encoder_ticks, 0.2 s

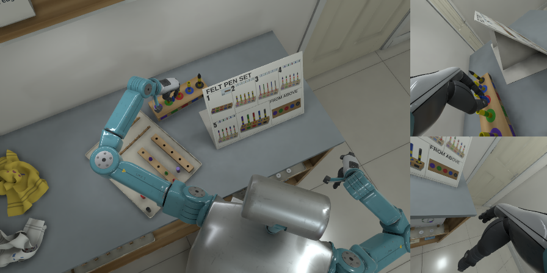R joints 68 43 -39 140 49 -114 64, 463 -193 137, 0 0 -100, 100 0 0, 96, tips 15 -12 123, 21 106 124, 4 106 125. L joints 59 95 -39 95 110 -58 -25, 496 504 150, 4 -2 -100, -92 39 -4, 0, tips 15 -35 124, 17 -55 126, 6 -45 63. Torso joints 178. Base. Camera -74 121 1384, 35 15 -93, 40 -92 0
2817,2539,1608,3640,2604,750,2773,96,15,-12,123,21,106,124,4,106,125,2714,3126,1605,3126,3297,1383,1765,0,15,-35,124,17,-55,126,6,-45,63,178,0,0,2048

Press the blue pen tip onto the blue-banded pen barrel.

2816,2540,1609,3640,2605,751,2773,96,15,-12,123,21,106,124,4,106,125,2792,2930,1690,3010,3127,1227,1792,0,16,-44,121,18,-45,122,6,-45,62,178,0,0,2048
